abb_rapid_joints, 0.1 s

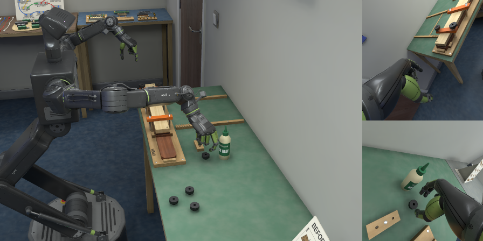R joints 112 47 -123 80 69 -73 88, 597 -405 66, 0 -1 -100, 62 -79 0, 44, tips 15 18 124, 24 76 125, 6 76 125, -10 40 66, -21 39 59. L joints 134 98 -109 107 105 -80 -21, 372 437 151, 1 0 -100, -84 55 0, 49, tips 15 -3 125, 15 -90 126, 6 -44 74, -10 -40 66, -21 -39 60. Torso joints 336. Base. Camera 235 -1685 916, 17 86 -48, 98 -20 0
T_ROB_R: MoveAbsJ [112.1,47.4,-122.7,79.9,69.5,-73.1,88.0], vmax, fine, tool0;
T_ROB_R: g_MoveTo 43.7;
T_ROB_R: Set_thumb [14.9,17.7,123.9];
T_ROB_R: Set_index [23.6,76.3,125.0];
T_ROB_R: Set_middle [6.2,76.5,124.8];
T_ROB_R: Set_ring [-10.0,40.3,65.8];
T_ROB_R: Set_little [-21.2,39.1,59.2];
T_ROB_L: MoveAbsJ [133.7,98.2,-108.8,107.5,105.1,-80.2,-20.5], vmax, fine, tool0;
T_ROB_L: g_MoveTo 49.1;
T_ROB_L: Set_thumb [15.1,-2.9,124.5];
T_ROB_L: Set_index [15.4,-90.3,125.7];
T_ROB_L: Set_middle [6.3,-43.6,74.1];
T_ROB_L: Set_ring [-10.1,-40.0,65.7];
T_ROB_L: Set_little [-21.0,-38.8,59.6];
Set_torso [336.4];
Set_base [0.0,0.0,0.0];

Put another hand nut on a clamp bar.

T_ROB_R: MoveAbsJ [110.4,47.5,-122.7,80.1,68.2,-71.9,89.4], vmax, fine, tool0;
T_ROB_R: g_MoveTo 43.8;
T_ROB_R: Set_thumb [15.0,17.5,123.9];
T_ROB_R: Set_index [23.6,75.9,125.0];
T_ROB_R: Set_middle [6.1,76.0,124.8];
T_ROB_R: Set_ring [-10.1,40.4,66.0];
T_ROB_R: Set_little [-21.1,39.8,58.5];
T_ROB_L: g_MoveTo 48.7;
T_ROB_L: Set_index [15.4,-90.1,125.7];
T_ROB_L: Set_middle [6.4,-43.4,73.3];
T_ROB_L: Set_ring [-10.2,-40.1,65.8];
T_ROB_L: Set_little [-20.7,-38.7,59.6];
Set_base [0.0,0.1,0.0];
